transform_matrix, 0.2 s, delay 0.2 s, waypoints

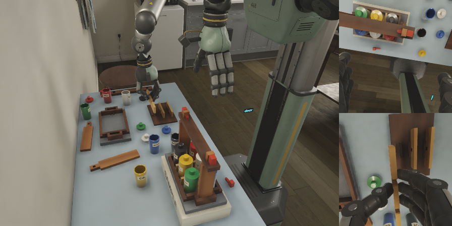R 565 -62 133, -9 -1 -100, -100 0 9, 2, tips 0 -11 144, 23 9 146, 0 9 146, -23 9 146. L 458 269 362, 0 0 -100, 9 -100 0, 126, tips 0 76 145, 23 -74 147, 0 -74 147, -23 -74 147. Base. Camera 730 812 657, -23 -79 -57, -96 28 0
right matrix: -0.003 -0.996 -0.093 0.565 -1.000 0.004 -0.006 -0.062 0.006 0.093 -0.996 0.133; gripper: 0.002; thumb: 0.000 -0.011 0.144; index: 0.023 0.009 0.146; middle: 0.000 0.009 0.146; ring: -0.023 0.009 0.146
left matrix: 0.996 0.086 0.001 0.458 0.086 -0.996 -0.001 0.269 0.001 0.001 -1.000 0.362; gripper: 0.126; thumb: 0.000 0.076 0.145; index: 0.023 -0.074 0.147; middle: 0.000 -0.074 0.147; ring: -0.023 -0.074 0.147
base: 0.000 0.000 0.000

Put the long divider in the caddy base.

right matrix: -0.003 -0.996 -0.090 0.561 -1.000 0.004 -0.002 -0.066 0.002 0.090 -0.996 0.136; gripper: 0.000; thumb: 0.000 0.010 0.133; index: 0.023 -0.003 0.141; middle: 0.000 -0.003 0.141; ring: -0.023 -0.003 0.141
left matrix: 0.997 0.080 0.005 0.454 0.080 -0.997 0.005 0.263 0.005 -0.005 -1.000 0.365
base: 0.037 -0.002 0.001
